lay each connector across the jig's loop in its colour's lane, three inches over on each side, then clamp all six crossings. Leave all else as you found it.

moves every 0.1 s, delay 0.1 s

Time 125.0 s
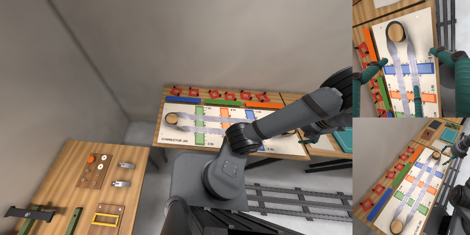C559 R660653319517596522547512412128e601546296

hold
R500500501
R500500504500497500500
R500500511499492500500
R500500518498488499500
R499500525498483499500
R497500532498478499500
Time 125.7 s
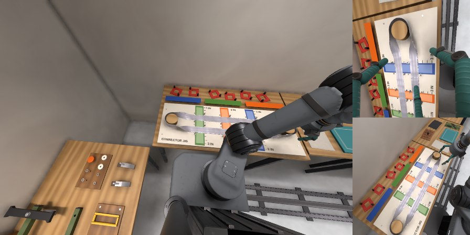C559 R660653323515596522556511418128e602547298

R496499538497474499500
R492499543497471498500e508506518
R488500547497467498500e507506520
R484500549497464498500e506508523
R480500552497463497500e503510526
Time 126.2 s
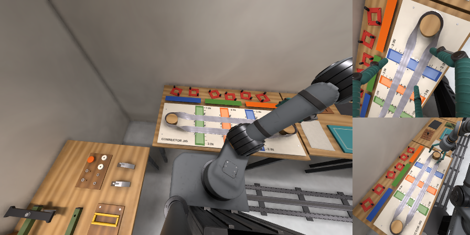C559 R656653344505598522589505456128e606551308

R474500553497461497500e499511528
R469500552497460497500e496511529
R465500550497460496500e493511529
R461500547497460496500e489512529
R458500543497461497500e486513528
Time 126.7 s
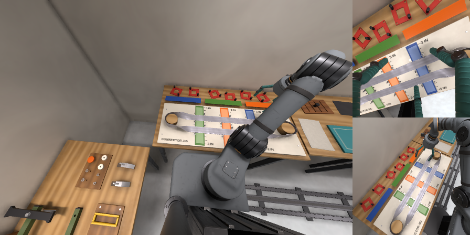C559 R642653372497599514596499528128e605557323

R455500539497462497500e484512526
R455501535497465497500e482512523
R456500530498467497500e481511520
R457500525498470497500e480511517
R459500520498473497500e481511514
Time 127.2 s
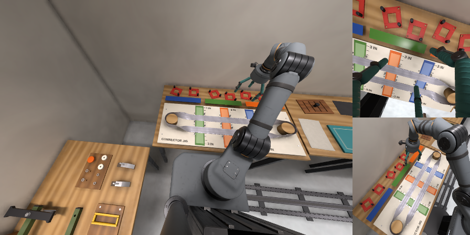C559 R618653393496600505554498584128e596564338

R463500515498477498500e482509511
R469500512499481499500e485507509
R475501509499485499500e487506507
R481500506499488499500e490505504
R488500503500493500500
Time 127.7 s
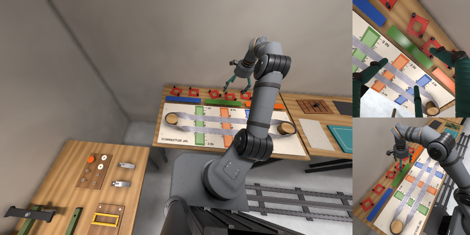C559 R599653401500600500516500599128e586569344

R495500501500497500500
hold
hold
hold
R500501500
R500504500e501505500
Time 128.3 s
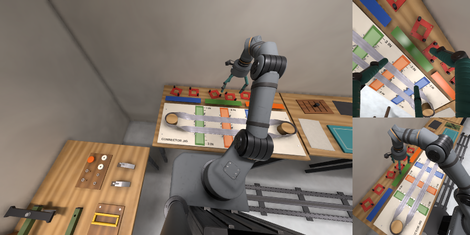C559 R596653402500600500509500600128e584569345

R500511500e501512500
R500518500e500517500
R500524500e500520500
R500524500e500521500
R500522500e500521500
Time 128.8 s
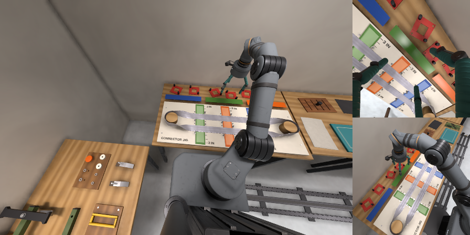C559 R596654402500600500509500600128e585570345

R500520500e500520500
R500519500e500520500
R500519500e500520500
R500519500e500520500
R500519500e500520500
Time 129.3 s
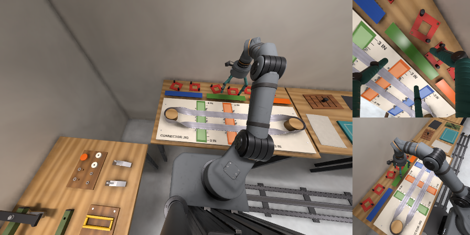C559 R596655402500600500509500600128e585570345

R500520500e500520500
R500519500e500519500
R500514500e500517500
R500506500e500511499
Re500505500
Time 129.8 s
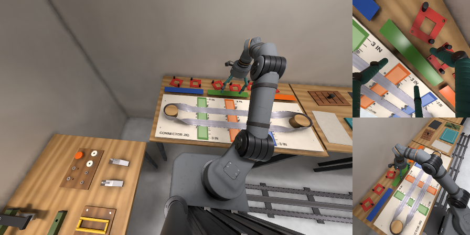C559 R596654402500600500509500600128e585570345

hold
hold
R501505501500500500462
R502510501
R502512501500501501500
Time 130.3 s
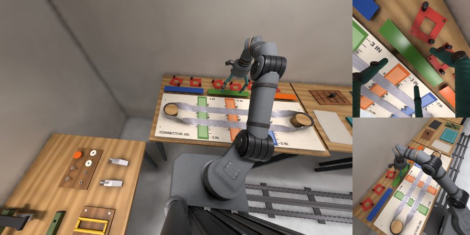C559 R596653402500600500509500600126e585570345

R502511501
R502511501
R501511501
R501511501
R500511500
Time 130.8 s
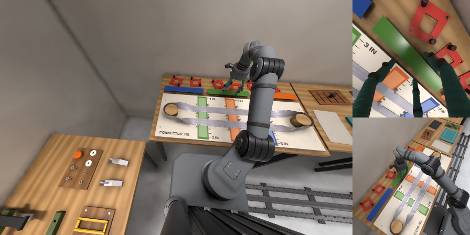C559 R597660402499600500510500600090e586573346

R500511500
R500511500
R501510500
R501509500500501500486
R500505501
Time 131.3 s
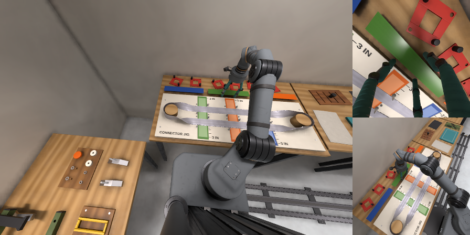C559 R597665402499600500510500600090e586575347

R500502503
hold
hold
hold
R500500500500500500486
hold
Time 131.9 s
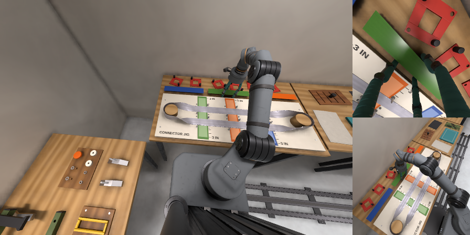C559 R598667403500600500510500599076e586576348

hold
hold
hold
hold
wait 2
R500490500
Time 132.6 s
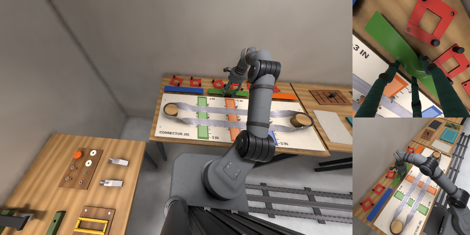C559 R597667403500600500510500599063e586576348

R500478500
R500464499
R499454498500498500500
R493451494500492500500
R487455487500485500500
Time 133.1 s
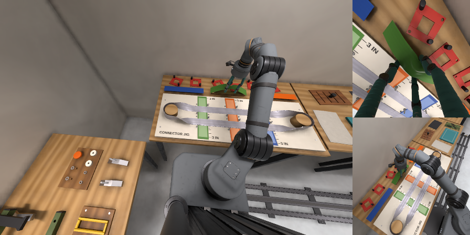C559 R597652403499600500509500600063e585570345

R481467480499479499500
R476479474499474499500
R473490471499472500500
R472496470499472501500
R471499470499472500500
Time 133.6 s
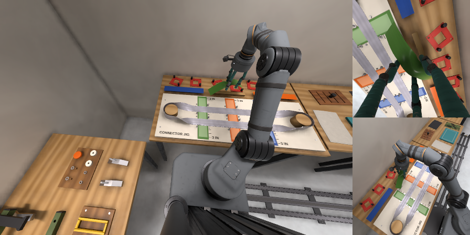C559 R587637392500600501470499595063e579556333

R471500470499473500500
R471501470499473500500
R471502470499473501500
R471502470499473501500
R472501471499473500500
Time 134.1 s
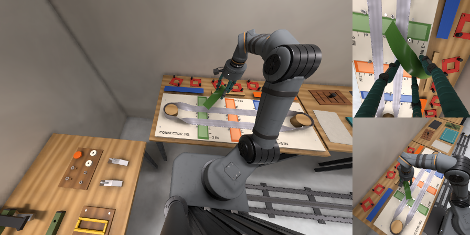C559 R571637376500600500426500567063e574547318

R471501471499472500500
R471501470499473500500
R472501471499476501500
R474501473499479501500
R480501479499487501500
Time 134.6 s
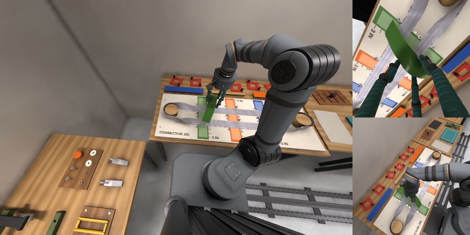C559 R555637360500600500403500523063e570542306

R487501486499495500500
R493501493
hold
R499500500499500501500
R500500500
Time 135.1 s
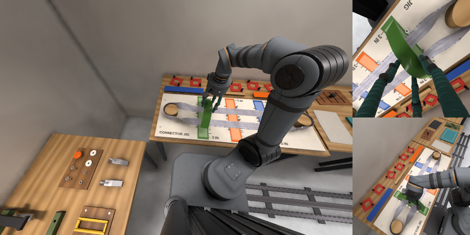C559 R549638353501600500401501510063e568540302

hold
hold
hold
R500507500e501504501
R500516500
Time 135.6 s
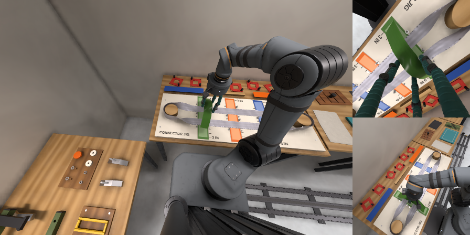C559 R549638353500600499401500510063e568540302

R500525500
R499530501501500500500
R497532500
R495531500
R495529501
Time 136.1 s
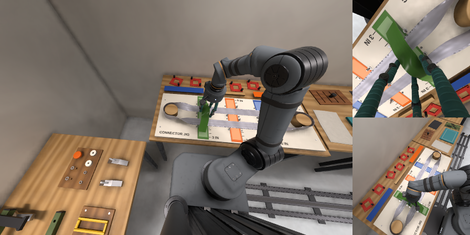C559 R548653353500600500401500510063e566544308

R496525501
R497519500
R498512500
R499506500
hold
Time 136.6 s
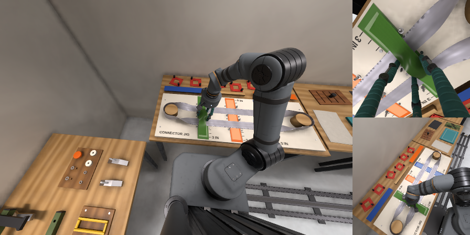C559 R546663353500600500401500510063e563548314

hold
R499503500500500501521
hold
hold
hold
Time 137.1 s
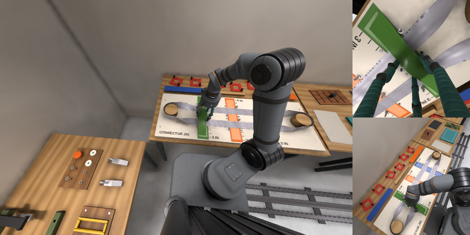C559 R546663353500600500401500510073e562548314

hold
hold
hold
hold
hold
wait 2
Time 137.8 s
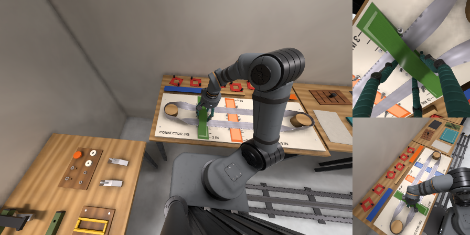C559 R546664353500600500401500510082e562548314

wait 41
R499491499500500500505
R499480500501501501500
R495467507504506503500
R491462516508513505500
R485472527511521508500
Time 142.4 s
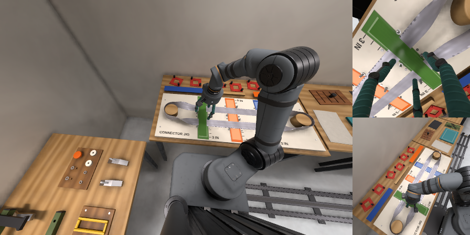C559 R545653356498600504401497517090e564545310

R480486535513527510500
R477496540512531512500
R475502542510532513500e494510509
R475505543505533513500
R475506543500534512500
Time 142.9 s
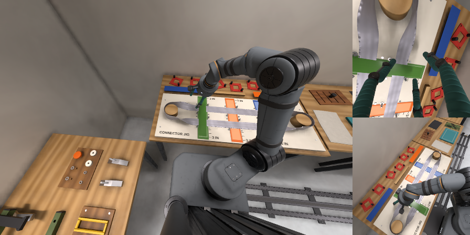C559 R534649375488595528427473562090e564545308

R474507544494534509500
R475507542489533506500
R477507539486532502500
R479507537484531499500
R480506535485528497500
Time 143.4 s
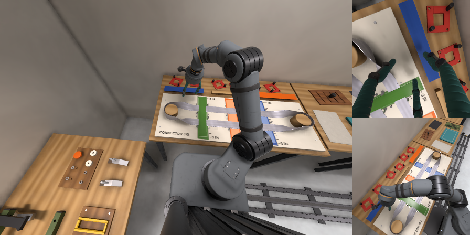C559 R521652398493598516481483597090e551557332

R482506531487523496500
R486504522492514497500
R491503515497506499500
R496501508
R499500504
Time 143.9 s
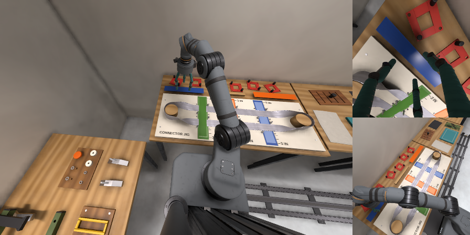C559 R513654410499600499511501599090e534573355

hold
hold
hold
hold
R500508501
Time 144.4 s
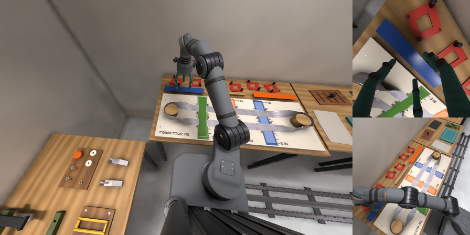C559 R513654411499600500510500599090e533574355

R500516501
R500523500
R500525500
R500521500
R500515501500500500486
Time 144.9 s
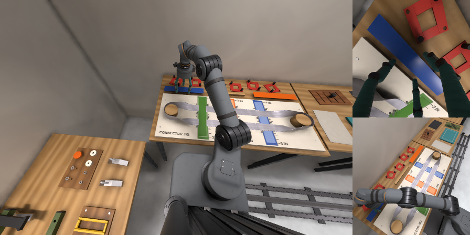C559 R513664411500600500510500599090e533577356

R500507502
R500502502
hold
hold
R500500501500500500486
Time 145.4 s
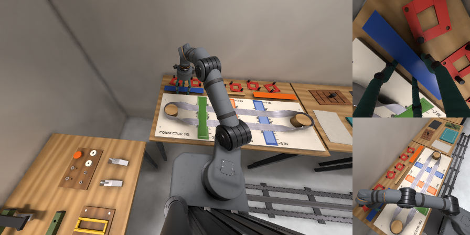C559 R513667411499600500510500599076e533579357

hold
R500500500
hold
hold
hold
R500491500
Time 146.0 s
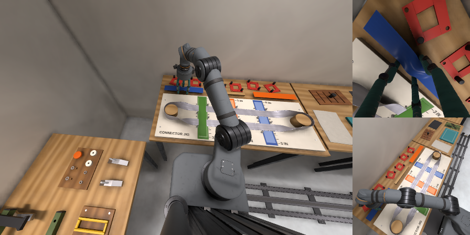C559 R513667411499600500510500599063e533579358

R500480500
R500466500
R501456499500499500500
R507452497500498499500
R514454492500497499500
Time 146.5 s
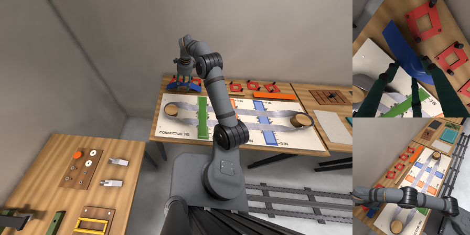C559 R513654411499600500510500600063e533573356

R526464486500493500500
R538475481499488500500
R545487478499485500500
R547495476499484500500e537481476
R547500475499483500500e537485476
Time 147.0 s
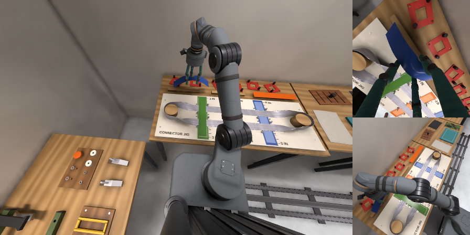C559 R529636404499600501493499600063e544560346

R547501476499483500500
R547501476499483499500
R547501477499483499500
R547501476500484500500
R547501476500484500500
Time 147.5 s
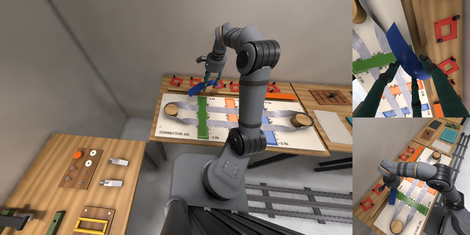C559 R554637391500600500461500592063e562552333

R547500476499483500500
R546500477499483500500
R547501477499483499500
R547501476499483499500
R547501477500484500500
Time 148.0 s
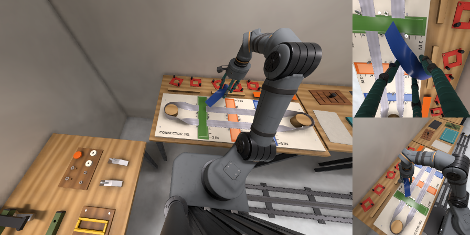C559 R580637378500600500434500575063e577547321

R547501476500484500500
R547500476499483499500
R547500477499483499500
R547501477500483499500
R547501476500483500500
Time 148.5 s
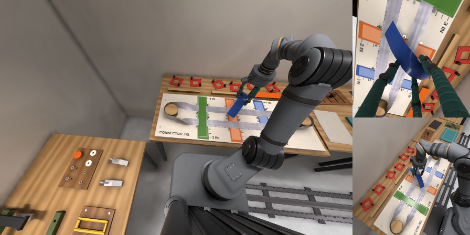C559 R605637365500600500414500551063e589546311

R546501476499483500500e524505486
R547501477499483499500
R547501477500484499500
R546501477500486499500
R541500479500489500500
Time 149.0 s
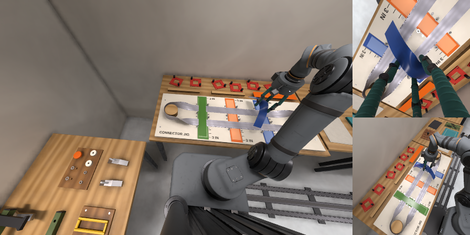C559 R631638352500600500402500522063e602548303

R535500482500493500500
R526500488
R516501492
R508500496
R503500499500500499500
